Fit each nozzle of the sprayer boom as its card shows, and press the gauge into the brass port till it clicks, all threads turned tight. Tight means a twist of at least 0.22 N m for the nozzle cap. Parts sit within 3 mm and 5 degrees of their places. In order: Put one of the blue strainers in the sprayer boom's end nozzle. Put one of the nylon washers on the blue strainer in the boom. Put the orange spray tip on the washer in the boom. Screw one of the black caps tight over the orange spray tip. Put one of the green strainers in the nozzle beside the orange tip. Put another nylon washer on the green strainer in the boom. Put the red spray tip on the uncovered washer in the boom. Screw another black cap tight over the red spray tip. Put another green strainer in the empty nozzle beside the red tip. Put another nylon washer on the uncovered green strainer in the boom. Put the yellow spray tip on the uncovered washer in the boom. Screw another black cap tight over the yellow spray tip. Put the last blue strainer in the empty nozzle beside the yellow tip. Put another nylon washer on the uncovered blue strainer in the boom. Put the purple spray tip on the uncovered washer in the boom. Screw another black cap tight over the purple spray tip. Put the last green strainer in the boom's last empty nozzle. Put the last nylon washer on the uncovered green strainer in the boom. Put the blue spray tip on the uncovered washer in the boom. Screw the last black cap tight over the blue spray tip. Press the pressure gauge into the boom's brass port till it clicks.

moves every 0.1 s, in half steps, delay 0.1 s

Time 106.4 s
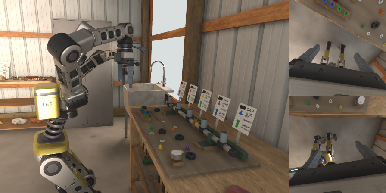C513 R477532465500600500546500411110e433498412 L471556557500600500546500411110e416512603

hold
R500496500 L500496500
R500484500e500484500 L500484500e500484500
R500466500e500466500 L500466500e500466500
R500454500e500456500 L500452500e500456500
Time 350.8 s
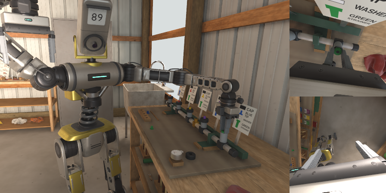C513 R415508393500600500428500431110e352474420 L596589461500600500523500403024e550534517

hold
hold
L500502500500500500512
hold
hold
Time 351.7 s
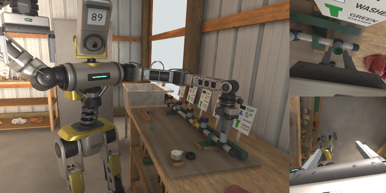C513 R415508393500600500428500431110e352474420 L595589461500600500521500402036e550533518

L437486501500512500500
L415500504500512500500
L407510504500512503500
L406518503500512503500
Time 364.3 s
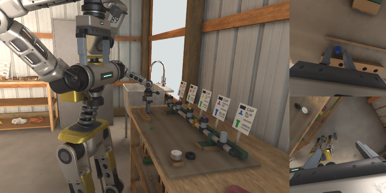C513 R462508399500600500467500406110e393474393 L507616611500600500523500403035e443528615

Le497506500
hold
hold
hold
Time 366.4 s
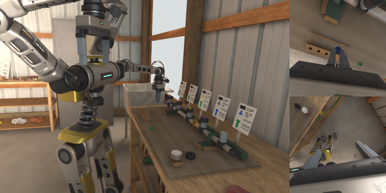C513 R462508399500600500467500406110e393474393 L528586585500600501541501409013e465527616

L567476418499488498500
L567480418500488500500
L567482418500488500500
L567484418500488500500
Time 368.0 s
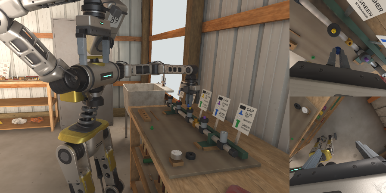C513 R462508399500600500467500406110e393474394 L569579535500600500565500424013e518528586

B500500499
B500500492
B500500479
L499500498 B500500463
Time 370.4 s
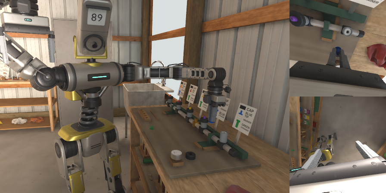C513 R415508393500600500428500431110e351474420 L585576462499600500523500403013e551527525

L570516482
L543522489
L519524496
L507520500
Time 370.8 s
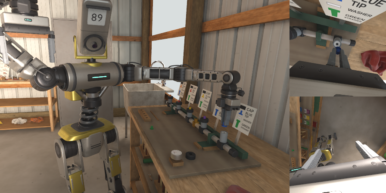C513 R415508393500600500428500431110e351474420 L595581460500600500523500403013e551529516

L503510500500502500500
L500504500
hold
hold
L500500500
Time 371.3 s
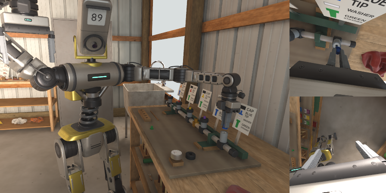C513 R415508393500600500428500431110e351474420 L595582460500600500522500403013e551529516

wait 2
L501504504
L503510508
L503516508
L502520503
L500522500
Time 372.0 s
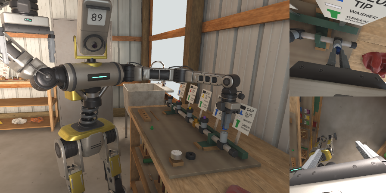C513 R415508393500600500428500431110e351474420 L596585461500600500522500403013e551531517

L500520500
L500514500
L500506500
L500502500
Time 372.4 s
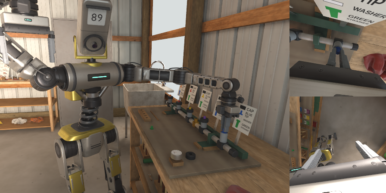C513 R415508393500600500428500431110e351474420 L596588461500600500522500403013e551532517

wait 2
L500502500500500500540
L500502500500500500540
L500502500500500500536
hold
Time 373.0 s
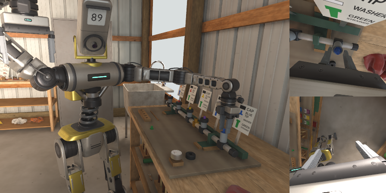C513 R415508393500600500428500431110e351474420 L596588461500600500522500403056e551532517

hold
hold
L500488500
L500470500
L485460496e501476512
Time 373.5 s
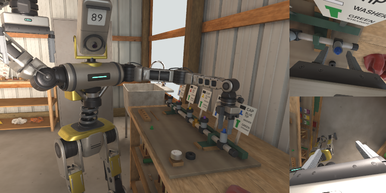C513 R415508393500600500428500431110e351474420 L596587461500600500522500403057e551531517

L456462490
L430476484
L414498480500498500500
L411520478
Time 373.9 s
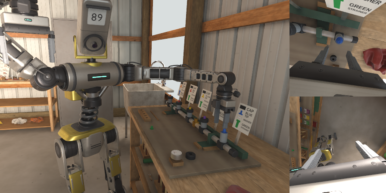C513 R415508393500600500428500431110e351474420 L585580458500600500523500403057e551529523

L412534479
L417546480
L424556483
L434568483e499518496
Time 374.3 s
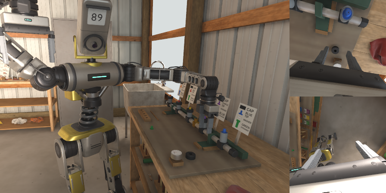C513 R415508393500600500428500431110e351474420 L567588454501600500523500403057e551533525

L446578487
L461576491
L479568495
L490552497
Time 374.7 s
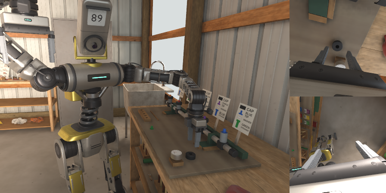C513 R415508393500600500428500431110e352475420 L556604452500600500523500403057e550538522

L497532500
L500514500
hold
hold
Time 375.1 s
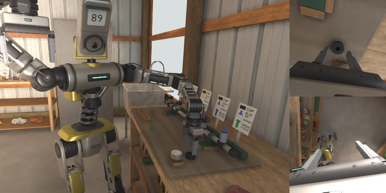C513 R415508393500600500428500431110e352475420 L555610451500600500523500403057e550540522

hold
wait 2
L500516500
L500530500
L500534500
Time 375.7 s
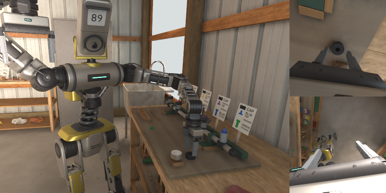C513 R415508393500600500428500431110e352475420 L556613452500600500523500403057e550542522

L502526499
L500516500
L500508500
hold
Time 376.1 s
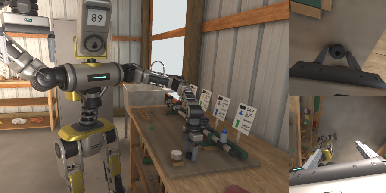C513 R415508393500600500428500431110e352475420 L556617451500600500523500403057e549543521

hold
hold
L500500500500500500481
hold
hold
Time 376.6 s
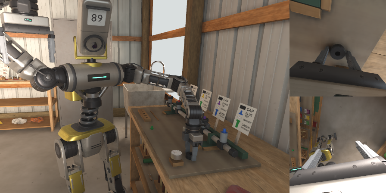C513 R415508393500600500428500431110e352475420 L556617451500600500523500403045e549543521

hold
L500490500
L500472500500500500492
L504448499
L510426503e504468509
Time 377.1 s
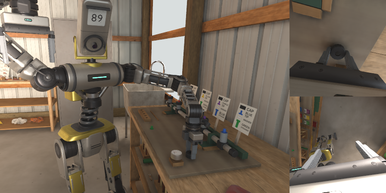C513 R415508393500600500428500431110e352475420 L556613451500600500523500403045e550541522

L519412506e505456511
L533406508e504460512
L545408512e503466508
L558412513
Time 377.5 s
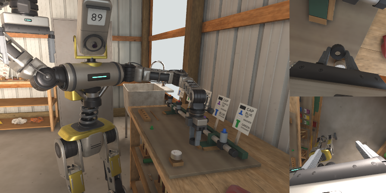C513 R415508393500600500428500431110e351474420 L561594453500600500523500403045e551533524

L568422516
L577430519
L586442520
L591454521
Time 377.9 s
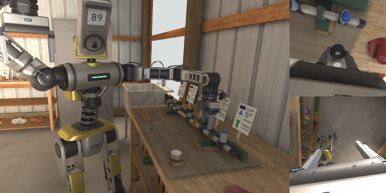C513 R415508393500600500428500431110e351474420 L576578457500600500523500403045e551528523

L588468521
L576482517
L554498513
L526510506
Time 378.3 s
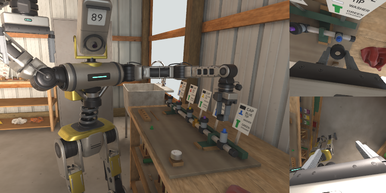C513 R415508393500600500428500431110e351474420 L594572461499600500523500403045e551526517

L508512501
hold
hold
hold
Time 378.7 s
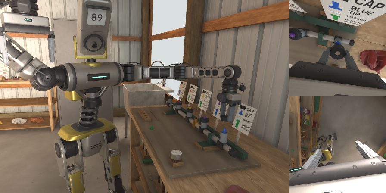C513 R415508393500600500428500431110e351474420 L596574461500600500523500403045e551526517

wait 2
L500522500
L500546500
L500566500e501522504
L500568500e500522503
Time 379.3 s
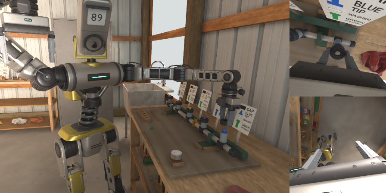C513 R415508393500600500428500431110e351474420 L596582461500600500523500403045e551529517

L500552500e500518500
L500530500
L500518500
L500514500500506500500
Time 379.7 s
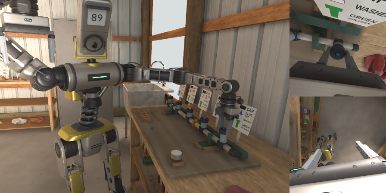C513 R415508393500600500428500431110e351474420 L596590461500600500523500403045e551532517

L500510500500544500500
L500508500500586500500
L500508500500606500500
L500508500500610500500e502498499
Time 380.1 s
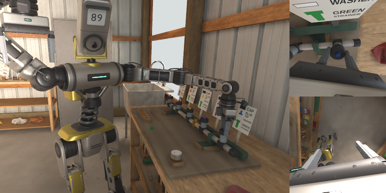C513 R415508393500600500428500431110e352474420 L596591461500600500473500404045e550533517

L500506500500612500500
L500506500500612500500
L500506500500612500500
L500506500500612500500
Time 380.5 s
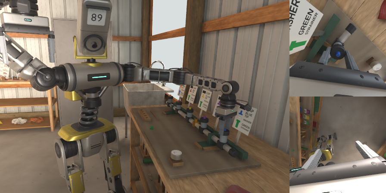C513 R415508393500600500428500431110e351474420 L596591461500600500411500454045e550533517

L500506500500612500500e500500500
L500506500500610500500
L500506500500610500500
L500506500500612500500
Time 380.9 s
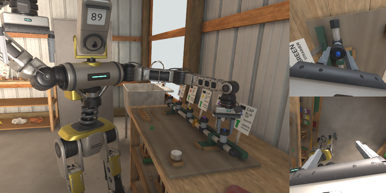C513 R415508393500600500428500431110e351474420 L596591461500600500405500532045e550533517

L500506500500612500500e502494499
L500506500500612500500
L500506500500612500500
L500506500500612500500
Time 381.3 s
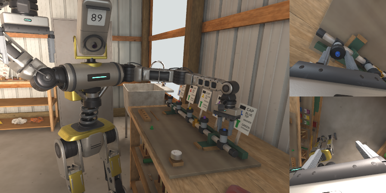C513 R415508393500600500428500431110e352475420 L596591461500600500459500591045e550532517

L500506500500612500500
L500506500500610500500
L500506500500610500500e500498500
L500506500500604500500
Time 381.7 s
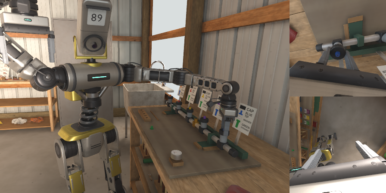C513 R415508393500600500428500431110e351474420 L596591461500600500538500593045e550533517

L500504500500566500500
L500504500500526500500
hold
hold
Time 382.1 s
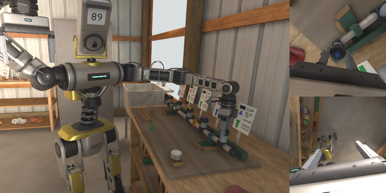C513 R415508393500600500428500431110e351474420 L596591461500600500563500578045e550533517

L500500500
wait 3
L500502500500458500513
L500504500500414500500
L498504501500398500500
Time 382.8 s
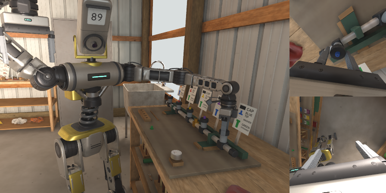C513 R415508393500600500428500431110e351474420 L596591461500600500537500593058e550533517

L498502501500396500500
L500500500500396500500e500498500
L502500499500396500500
L502500499500396500500
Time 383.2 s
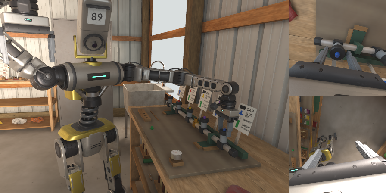C513 R415508393500600500428500431110e351474420 L596592461500600500462500592058e550533517

L500500500500396500500
L498500501500396500500e501498502
L498500501500396500500
L500500500500396500500
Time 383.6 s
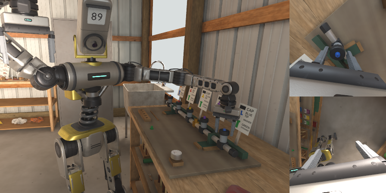C513 R415508393500600500428500431110e351474420 L596592461500600500408500540058e550533517

L500500500500396500500e502494499
L500500500500396500500
L500498500500396500500
L500500500500396500500
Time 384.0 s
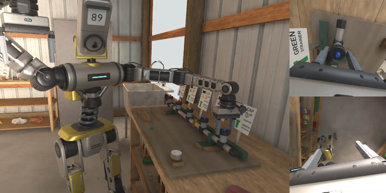C513 R415508393500600500428500431110e351474420 L596591461500600500407500464058e550533517

L500502500500396500500
L500502500500396500500
L500500500498396501500e502496499
L500498500498396501500
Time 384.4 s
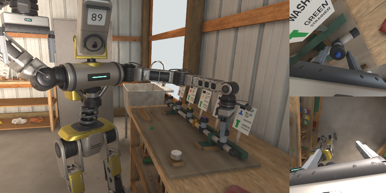C513 R415508393500600500428500431110e351474420 L596592461500600500458500409058e550534517

L500498500500396500500
L500502500500396500500
L500502500500396500500
L500500500500396500500
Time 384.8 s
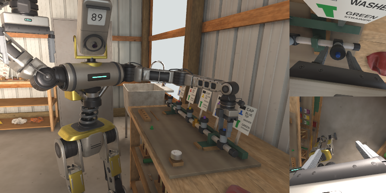C513 R415508393500600500428500431110e351474420 L596592461500600500533500406058e550534517

L500500500500396500500e500496500
L500500500500396500500
L501498502500396500500
L500500500500396500500
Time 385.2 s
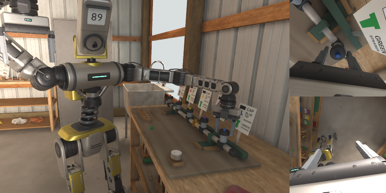C513 R415508393500600500428500431110e351474420 L596592461500600500589500455058e550534517

L500500500500404500500
L500500500500440500500
L500500500500478500500
L500500500500496500500
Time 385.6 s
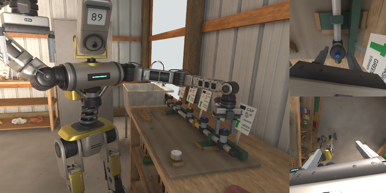C513 R415508393500600500428500431110e351474420 L596592461500600500600500500058e550535517

hold
L500500500500500500480
hold
hold
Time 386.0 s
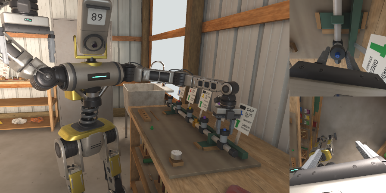C513 R415508393500600500428500431110e351474420 L596592461500600500600500500045e550535517

hold
L500500500500508500500
L500500500500544500500e502490499
L500500500500582500490
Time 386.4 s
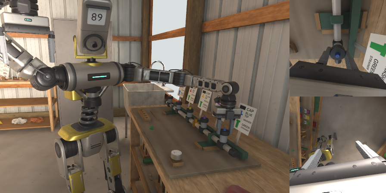C513 R415508393500600500428500431110e351474420 L596592461500600500599500487045e550534517

L500500500500600500500
L500500500500602500500
L500500500500604500500
L500500500500604500500
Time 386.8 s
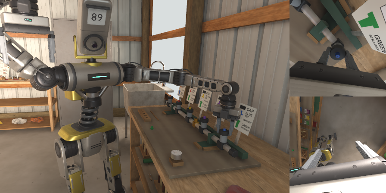C513 R415508393500600500428500431110e351474420 L596592461500600500564500423045e550534517

L500500500500604500500e500494500
L500500500500604500500
L498500501500604500500
L498500501500604500500
